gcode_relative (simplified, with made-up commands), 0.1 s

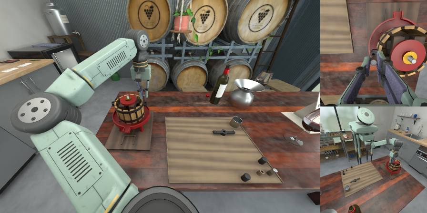R 716 85 240, -1 -1 -100, 3 100 -1, 14. Base. Head 0 40. Camera 241 0 554, 77 0 -64, 0 -100 0

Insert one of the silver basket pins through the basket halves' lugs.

G91 G1 X0.0 Y0.0 Z0.0 A0.0 B0.0 C0.0 S6.6
